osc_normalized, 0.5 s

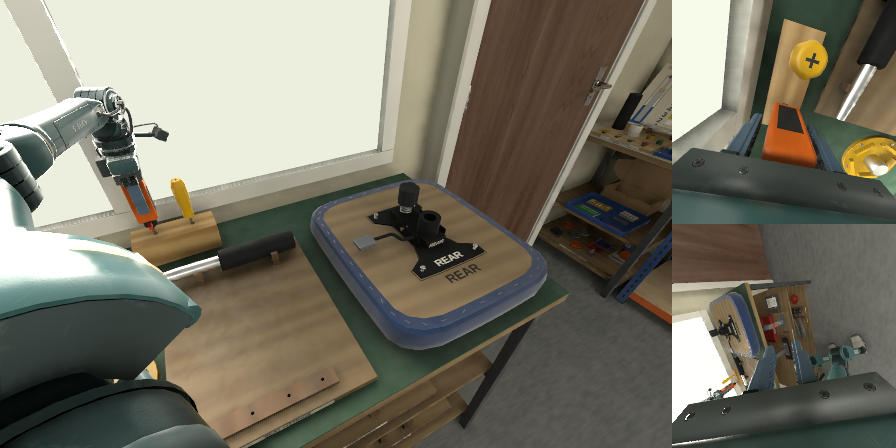R 405 -418 292, 34 54 -77, -33 -70 -63, 24. L 293 757 164, -1 0 -100, -36 -93 1, 60. Base. Head 38 38. Camera 97 53 557, 62 49 -61, 62 -79 0

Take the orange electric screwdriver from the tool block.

[0.000, 0.000, 0.000, 0.000, 0.000, 0.000, 0.57, 0.000, -0.001, 0.002, 0.000, 0.000, 0.000, 0.68, 0.000, 0.000, 0.000, 0.000, 0.000]
